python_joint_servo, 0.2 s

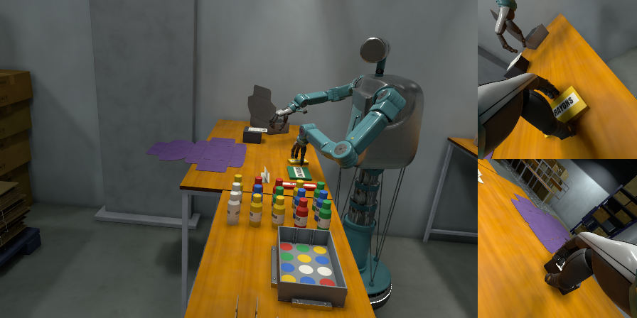R joints 35 70 -46 114 48 -36 26, 498 -295 108, 24 10 -96, 89 37 26, 30, tips 15 24 124, 21 69 125, 4 69 125. L joints 41 26 -63 107 50 -63 -8, 381 2 14, 0 0 -100, -30 95 0, 76, tips 15 -3 124, 21 -93 125, 4 -94 125. Torso joints 377. Base. Camera 585 1820 658, 6 -94 -34, -99 -8 6
right.servo_j([0.613, 1.214, -0.796, 1.990, 0.844, -0.629, 0.456])
right.gripper.move(0.030)
right.move_thumb(0.015, 0.024, 0.124)
right.move_index(0.021, 0.069, 0.125)
right.move_middle(0.004, 0.069, 0.125)
left.servo_j([0.723, 0.455, -1.097, 1.871, 0.867, -1.105, -0.139])
left.gripper.move(0.076)
left.move_thumb(0.015, -0.003, 0.124)
left.move_index(0.021, -0.093, 0.125)
left.move_middle(0.004, -0.094, 0.125)
torso.move(0.377)
base.move(0.000, 0.000, 0.000)

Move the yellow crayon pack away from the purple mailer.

left.servo_j([0.738, 0.456, -1.091, 1.891, 0.876, -1.131, -0.124])
left.gripper.move(0.075)
left.move_index(0.021, -0.091, 0.126)
left.move_middle(0.004, -0.096, 0.125)
